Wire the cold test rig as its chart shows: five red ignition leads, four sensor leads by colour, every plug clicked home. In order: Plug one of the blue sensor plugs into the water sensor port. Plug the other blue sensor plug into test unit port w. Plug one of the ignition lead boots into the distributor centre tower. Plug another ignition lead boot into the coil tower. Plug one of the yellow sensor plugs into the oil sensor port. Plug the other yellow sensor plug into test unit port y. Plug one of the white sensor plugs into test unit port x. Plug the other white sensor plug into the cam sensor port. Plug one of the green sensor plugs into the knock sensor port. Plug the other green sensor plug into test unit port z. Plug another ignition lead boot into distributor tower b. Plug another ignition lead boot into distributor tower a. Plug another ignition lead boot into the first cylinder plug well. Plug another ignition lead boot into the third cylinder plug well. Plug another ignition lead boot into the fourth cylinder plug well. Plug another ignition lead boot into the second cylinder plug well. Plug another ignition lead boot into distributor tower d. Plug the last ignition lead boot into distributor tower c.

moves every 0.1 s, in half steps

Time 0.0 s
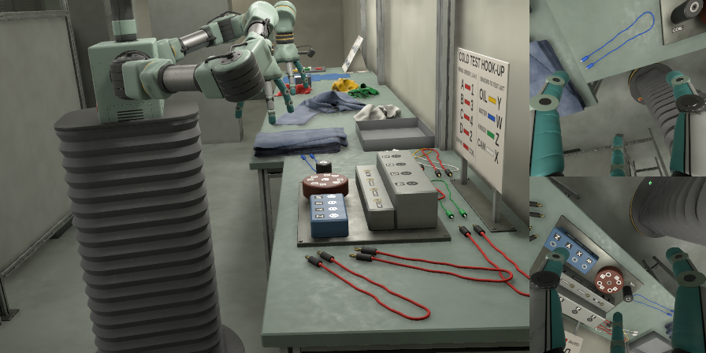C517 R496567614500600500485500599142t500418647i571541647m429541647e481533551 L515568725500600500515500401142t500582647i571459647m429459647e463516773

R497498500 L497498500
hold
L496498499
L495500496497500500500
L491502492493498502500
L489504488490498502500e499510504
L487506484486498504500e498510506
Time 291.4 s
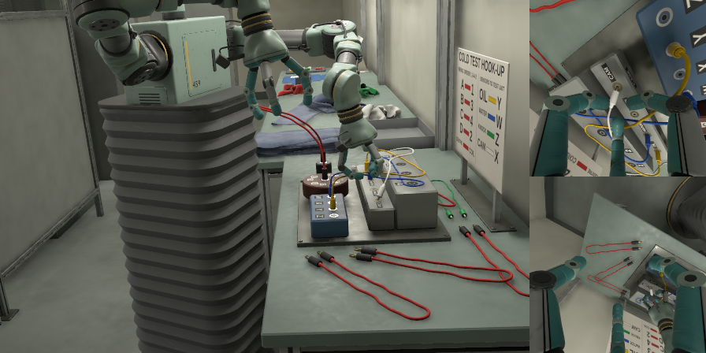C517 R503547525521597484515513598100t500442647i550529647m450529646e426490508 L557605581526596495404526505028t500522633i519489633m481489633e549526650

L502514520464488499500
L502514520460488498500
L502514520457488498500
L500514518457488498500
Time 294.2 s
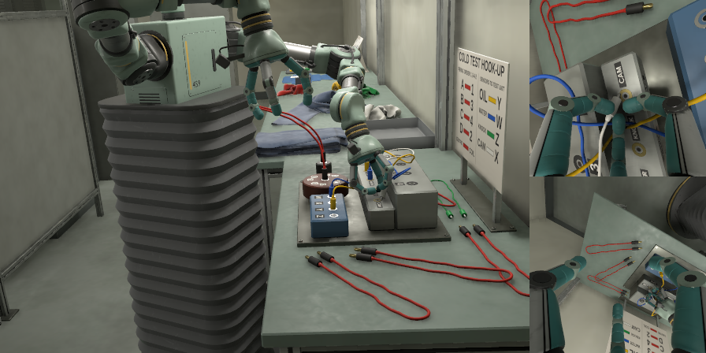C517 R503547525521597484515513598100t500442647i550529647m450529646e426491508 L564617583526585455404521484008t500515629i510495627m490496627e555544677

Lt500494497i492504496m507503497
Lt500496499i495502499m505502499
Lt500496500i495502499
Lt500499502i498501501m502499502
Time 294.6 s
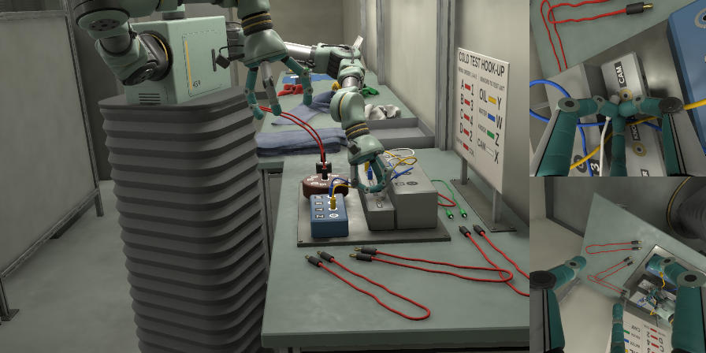C517 R503547525521597484515513598100t500442647i550529647m450529646e426491508 L564617583526585455403521485000t500510628i506497627m493498627e555544677

L499490504t500501503i500499502m500498503
L499482507t500500502m501499502e504480501
L497468510t500499501i499500501e506474505
L494462510t500497500i497501500m502500500
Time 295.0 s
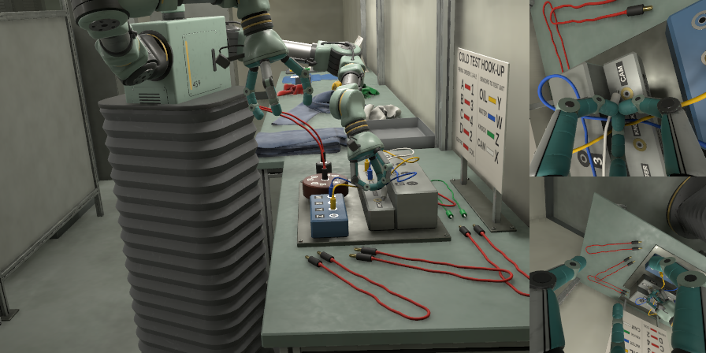C517 R503547525521597484515513598100t500442647i550529647m450529646e426490508 L564615584526585455403521485001t500510630i507496630m493497629e555542677

L492466509t500497499i496502498m504501499
Lt500501501i501499501m499498502
Lt500502502i503499503m498498503
hold
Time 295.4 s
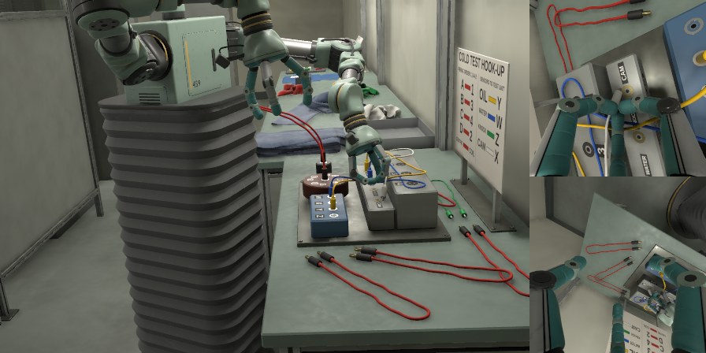C517 R503547525521597484515513598100t500442647i550529647m450529646e426490508 L563611585526585455403521485002t500510631i508496631m492496631e556540678

hold
L499498502
hold
L497498500
L497498500
hold
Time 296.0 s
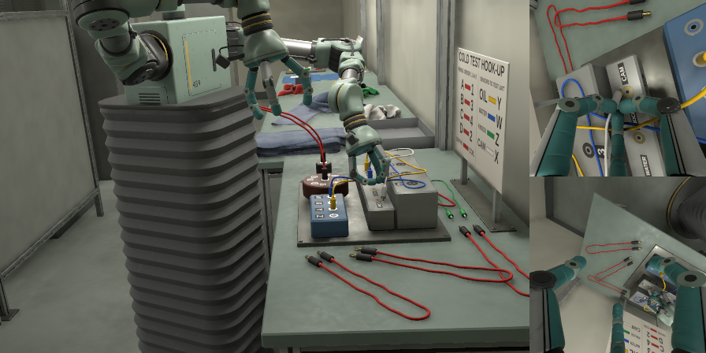C517 R503547525521597484515513598100t500442647i550529647m450529646e426490508 L563611584526585455403521485004t500511632i509495633m491495632e556540678

hold
hold
L493492505t500505500i505497500m495497500
L488488508t500504500i504497500m496498500
L484484510t500511500i510494499m489494500
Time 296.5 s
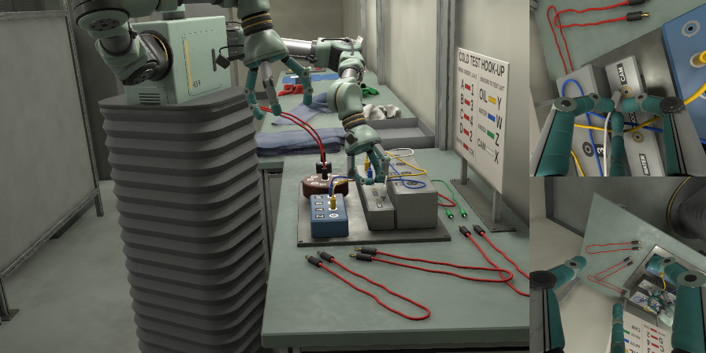C517 R503547525521597484515513598100t500442647i550529647m450529646e426490508 L562611585526585455403521485011t500514632i512493633m489493632e556539678

L484484510t500511501i510494500m490494501
Lt500509500
L493492505t500504500m496498500
hold
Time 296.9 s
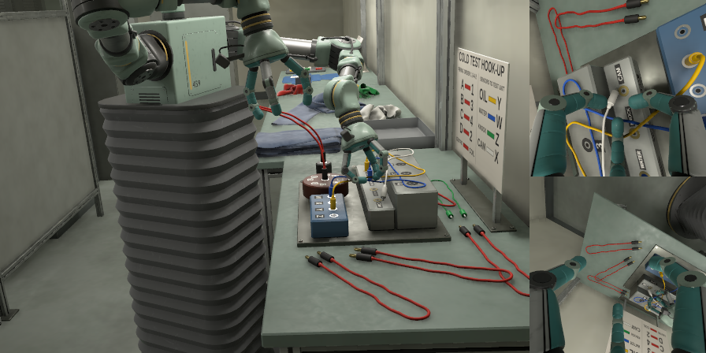C517 R503547525521597484515513598100t500442647i550529647m450529646e426490508 L560609585526585454403521485033t500525633i521488633m479488633e556539679

hold
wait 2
L497506500491498495500t500496500i497502500m503501500
L497514497482494490500t500496499i496502498m503502499
L495522493476490485500t500497500i497501500m502501500
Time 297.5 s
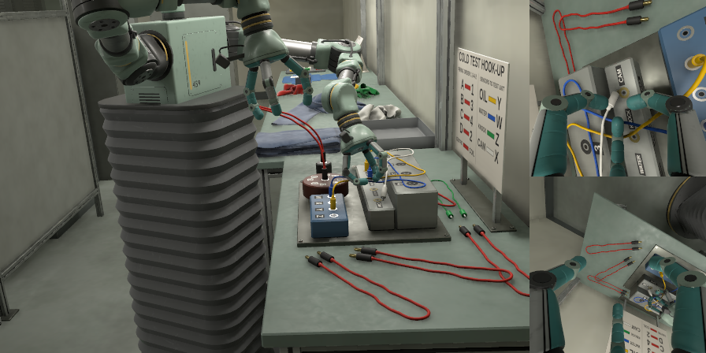C517 R503547525521597484515513598100t500442647i550529647m450529646e426490508 L560610585529582451404523482028t500522632i519489632m481489632e556541680

L496522492475490484500t500497498i496502498m504502498
L495522490473490482500t500500501i500500501m500500501e477584517
L496522492475490484500t500498499i496502498m504502498e471592522
L505522494479492488500t500501501i501500501m499500502e472582518
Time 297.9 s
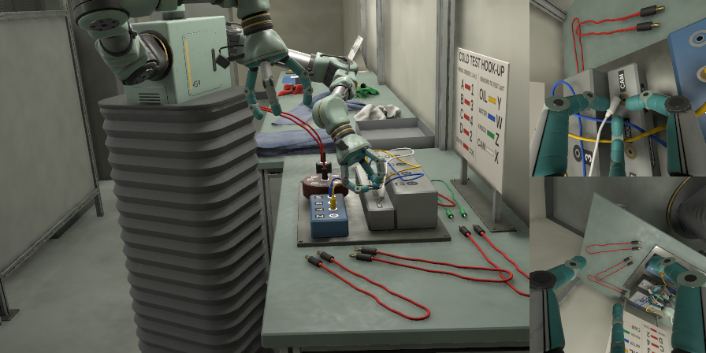C517 R503547525521597484515513598100t500442647i550529647m450529646e426490508 L560614583539572442408529473023t500520632i517490631m483490631e553553683

L517518496m498499501e478558513
L524514497i502499501m497499502e486534507
L523510498e490522502
L521506500m498498501e494512500
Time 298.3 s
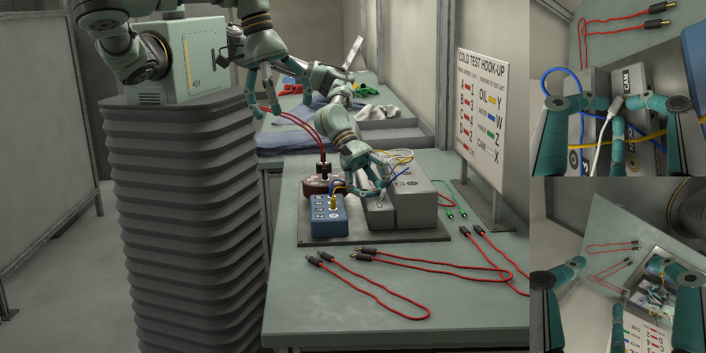C517 R503547525521597484515513598100t500442647i550529647m450529646e426491508 L563616582541569440409529471026t500521633i518490632m482491632e550561685

L517504501
L512502502
Lm499496502
hold
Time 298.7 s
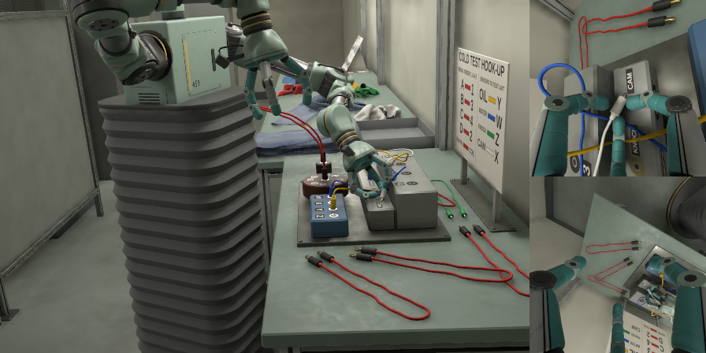C517 R503547525521597484515513598100t500442647i550529647m450529646e426490508 L565617581542568440409529470026t500521633i518489632m482491632e550562685

hold
L505498504493496502500m500497501
L505498507488492505500t500496498i495503498m505501498
L506496508482488509500t500492496i490505494m510504494e483534523
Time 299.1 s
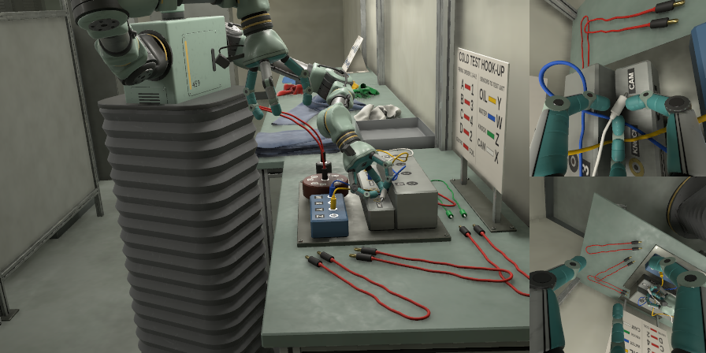C517 R503547525521597484515513598100t500442647i550529647m450529646e426490508 L565617582542567439410527467021t500519632i516491631m485492631e549563686

L506496508479486509500t500490495i488507492m512506493e477546527
L505496507478486510500t500493497i492505495m508503496e470558527
L505496507479488509500t500496499i495503498m504501499e467558524
L506498505485490506500t500505504i506496506m493495507
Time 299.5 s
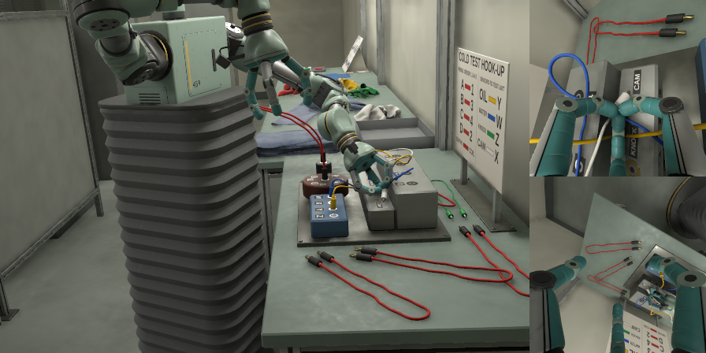C517 R503547525521597484515513598100t500442647i550529647m450529646e426491508 L566616582543562435411518458002t500511628i508496627m493497626e545571690

L509500502t500507505i508495507m490493508
Lt500505504i509493508m489492509
Li509493507m489493508
Lm489494507
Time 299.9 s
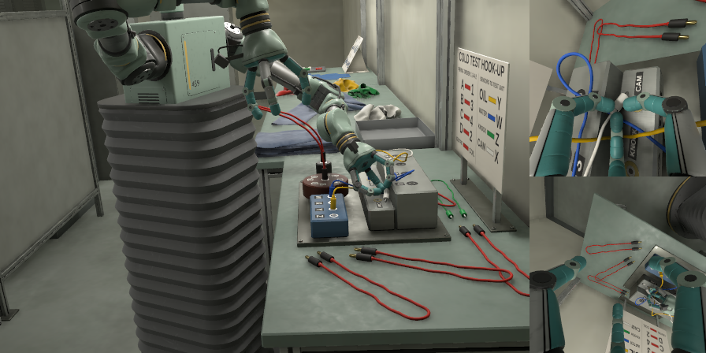C517 R503547525521597484515513598100t500442647i550529647m450529646e426491508 L566616582544561434412516456014t500517633i513493632m490492631e543574691

L509504502i507494505m488495507
Lm488495507
Li506494503m487495507
Li505494503
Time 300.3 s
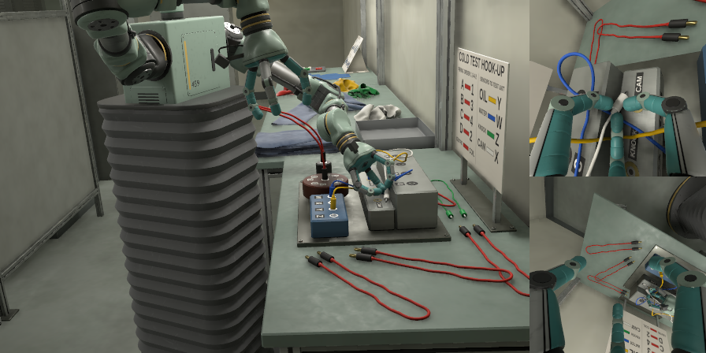C517 R503547525521597484515513598100t500442647i550529647m450529646e426491508 L566616582544561434412516456017t500517633i516493634m488492632e543574691

Lm487495506
Li504494502
Li503494502m488495505
hold
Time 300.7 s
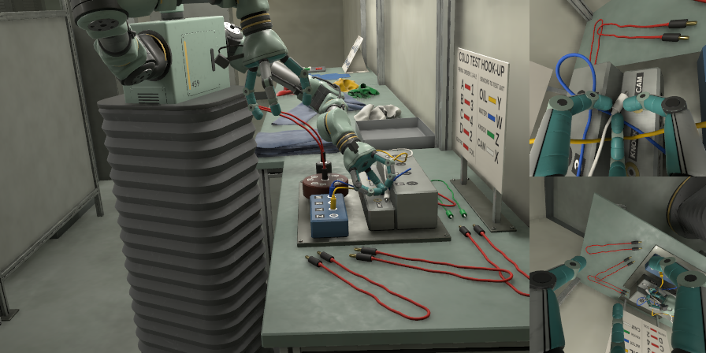C517 R503547525521597484515513598100t500442647i550529647m450529646e426490508 L566616582544561434412517456018t500517633i516492633m486492633e543574691

Li502494502
hold
L508506506t500501499i503493502m487495504
L501504508
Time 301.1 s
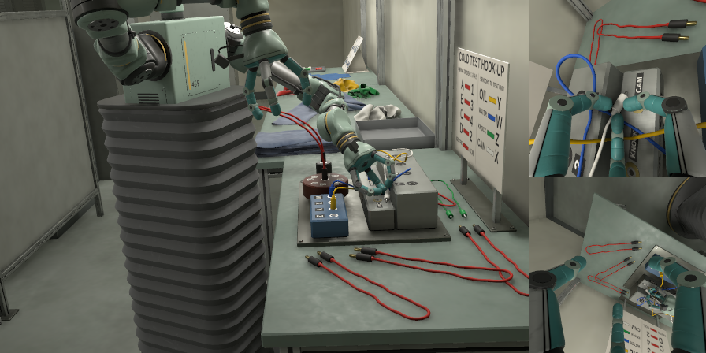C517 R503547525521597484515513598100t500442647i550529647m450529646e426490508 L566616582544561434412517456018t500517633i516492633m485491633e543574691

L492500509t500503500i505491502m485494504
L484496510499500502500
L477490512502500501500i505493501m486495503e493510505
L468480513513502506500e499500492
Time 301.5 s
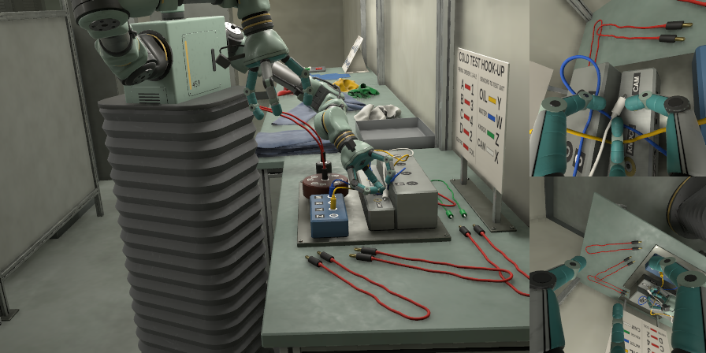C517 R503547525521597484515513598100t500442647i550529647m450529646e426490508 L565615582544561435412517456030t500520633i520485634m479487635e543574691

L463470513525504511500i500502499m492499502
L468462510537506515500i497505499m497500501
L481460507541508516500i497506499m506503499
L492464506544508516500i497504499m510504497
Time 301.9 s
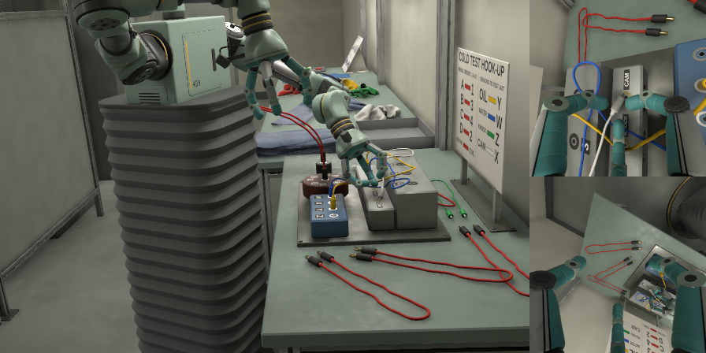C517 R503547525521597484515513598100t500442647i550529647m450529646e426490508 L560610585537576447409518462031t500520633i518489633m475487636e546569687

L498464506544508516500m509503497
L498464506544506516500
L499464507545506515500m503501499
L498466509544506513500
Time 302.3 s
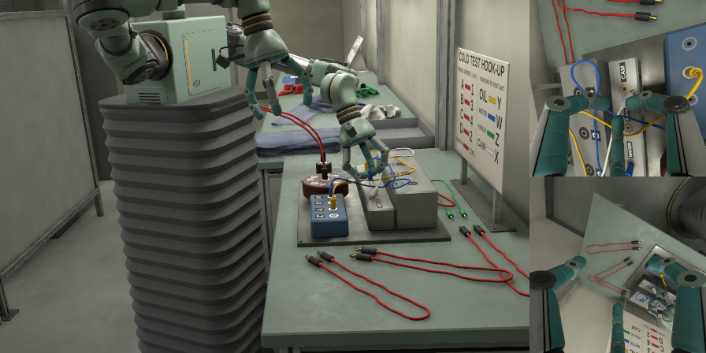C517 R503547525521597484515513598100t500442647i550529647m450529646e426490508 L560605586529590466406518470025t500520633i517490633m482490633e551557677

L498466506542506515500
L496466507544506516500e508420428
L498466506544506516500e502420423
L499466507544506516500
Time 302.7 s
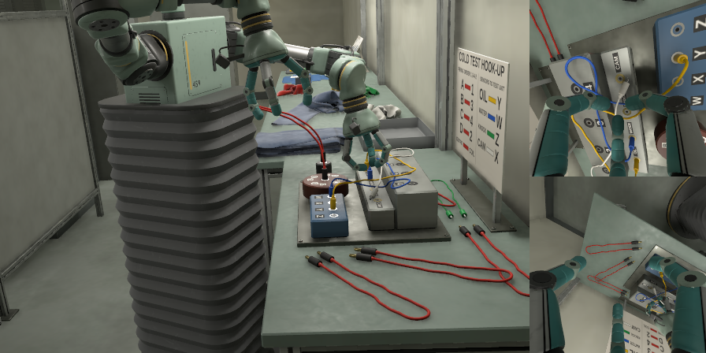C517 R503547525521597484515513598100t500442647i550529647m450529646e426490508 L559601587521597485404517476024t500520633i517490633m482490633e553545666

L499468507540506515500
L499476504528504510500
hold
hold
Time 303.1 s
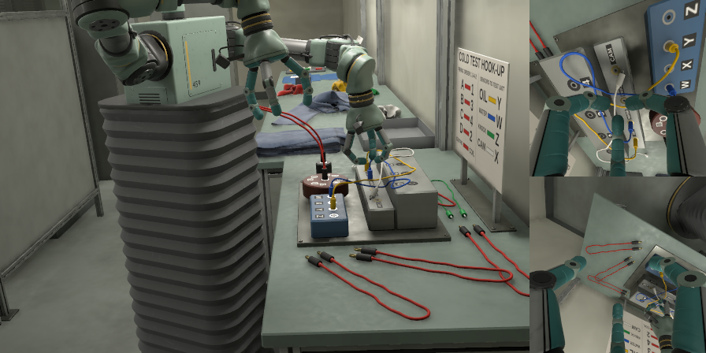C517 R503547525521597484515513598100t500442647i550529647m450529646e426490508 L559598588514599502403514482024t500520633i517490633m482490633e552537657

L499496504
hold
hold
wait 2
Le501478493
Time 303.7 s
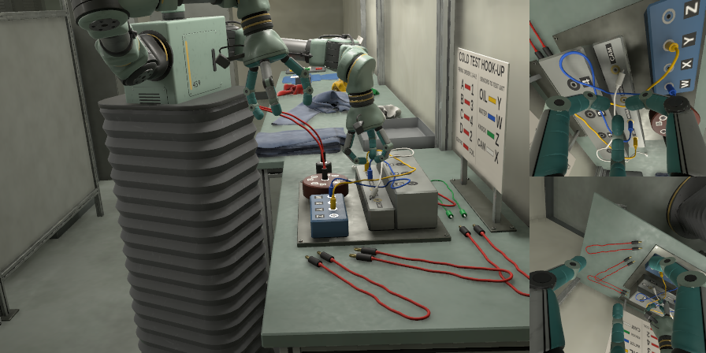C517 R503547525521597484515513598100t500442647i550529647m450529646e426490508 L559597588514599502403514482024t500520633i517490633m482490633e551536657

L497498503e502454491
Le502434488
Re507500501 Le499430486
Re507502501 Le494430482
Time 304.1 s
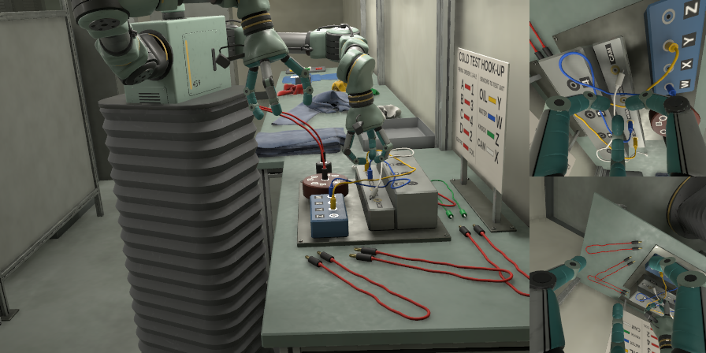C517 R503547525521597484515513598100t500442647i550529647m450529646e426490508 L559598588514599502403514482024t500520633i517490633m482490633e552528656

Le491428479
Le488432477
Le484432473
L502498510497496500500e489448485
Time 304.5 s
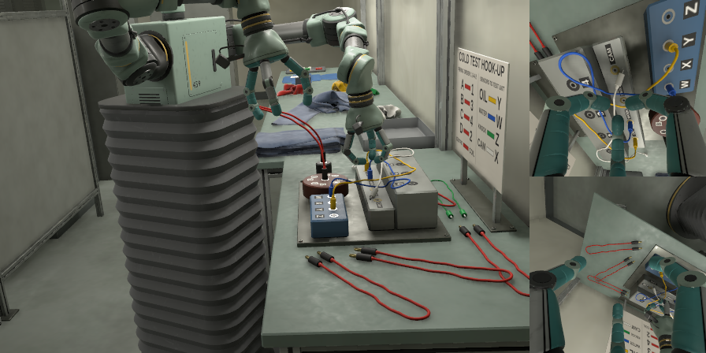C517 R503547525521597484515513598100t500442647i550529647m450529646e426490508 L559598588514599502403514482024t500520633i517490633m482490633e551516653

L508502525493486496500e501468508
L512506539488474495500e513488534
L517510551484466491500
L517510554484464491500
